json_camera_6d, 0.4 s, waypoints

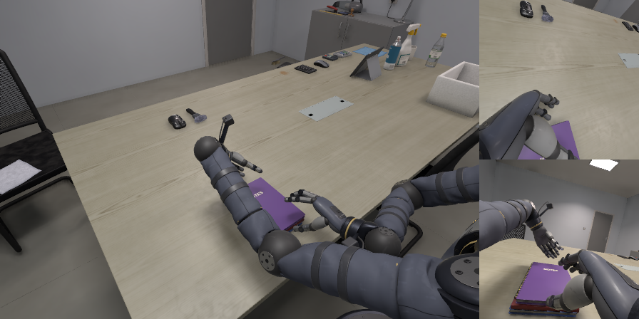R 154 161 760, -68 36 64, -23 -93 27, 66, tips 14 19 127, 21 100 126, 4 99 126, -12 100 122, -28 98 105. L 33 28 900, 80 39 45, 45 9 -89, 96, tips 15 11 123, 21 -104 125, 4 -105 125, -13 -81 125, -27 -98 105. Camera 680, 1 -78 -62
{"right": {"position": [0.154, 0.161, 0.760], "rotation": [-0.699, -0.039, -0.714, -0.229, -0.934, 0.275], "gripper": 0.066, "thumb": [0.014, 0.019, 0.127], "index": [0.021, 0.100, 0.126], "middle": [0.004, 0.099, 0.126], "ring": [-0.012, 0.100, 0.122], "little": [-0.028, 0.098, 0.105]}, "left": {"position": [0.033, 0.028, 0.900], "rotation": [0.391, -0.915, 0.101, 0.448, 0.094, -0.889], "gripper": 0.096, "thumb": [0.015, 0.011, 0.123], "index": [0.021, -0.104, 0.125], "middle": [0.004, -0.105, 0.125], "ring": [-0.013, -0.081, 0.125], "little": [-0.027, -0.098, 0.105]}}

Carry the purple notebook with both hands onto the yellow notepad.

{"right": {"position": [0.170, 0.128, 0.706], "rotation": [-0.699, -0.039, -0.714, -0.227, -0.935, 0.273], "gripper": 0.096, "thumb": [0.015, -0.012, 0.123], "index": [0.021, 0.106, 0.125], "middle": [0.004, 0.106, 0.125], "ring": [-0.012, 0.107, 0.122], "little": [-0.028, 0.105, 0.102]}, "left": {"position": [0.026, -0.021, 0.867], "rotation": [0.388, -0.915, 0.105, 0.452, 0.090, -0.887], "gripper": 0.096, "thumb": [0.015, 0.012, 0.123], "index": [0.021, -0.106, 0.124], "middle": [0.004, -0.106, 0.126], "ring": [-0.013, -0.106, 0.122], "little": [-0.028, -0.104, 0.102]}}
